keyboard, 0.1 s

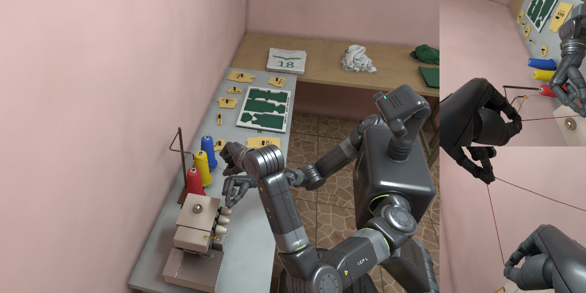R 26 846 657, -40 28 -88, -76 -63 14, 0, tips 15 42 124, 17 52 125, 6 45 63, -10 43 56, -22 42 51. L 16 676 645, -55 82 12, -11 7 -99, 0, tips 15 -42 124, 18 -51 126, 6 -45 63, -10 -43 56, -22 -42 51. Base. Camera 1127, 0 67 74, 100 1 0

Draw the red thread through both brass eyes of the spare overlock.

R> a5 r3 s16 q1 l4 L> a4 r3 s15 k1 e2 j1
